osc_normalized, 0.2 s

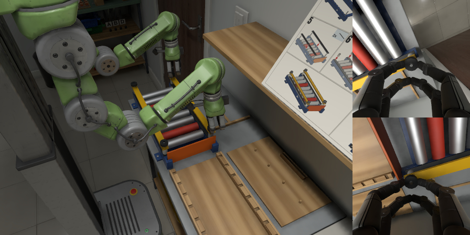R 492 -171 110, 14 -2 -99, 28 96 2, 21, tips 19 -18 146, 18 19 145, -18 5 140, -18 -4 140. L 493 227 109, 6 -3 -100, 46 89 0, 21, tips 19 18 145, 18 -19 145, -18 -5 140, -18 5 140. Base. Camera 118 -758 799, 25 69 -68, 92 -39 -5

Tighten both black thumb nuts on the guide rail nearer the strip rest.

[-0.006, -0.019, 0.002, 0.027, 0.001, -0.280, 0.90, 0.000, -0.011, 0.013, 0.000, 0.012, 0.022, 0.000, 0.018, 0.021, 0.000, -0.021, 0.023, -0.012, -0.015, 0.000, 0.000, 0.001, -0.291, 0.90, 0.000, 0.000, 0.000, 0.000, 0.000, 0.000, 0.000, -0.007, 0.011, 0.000, 0.010, 0.009, 0.000, 0.000, 0.000]
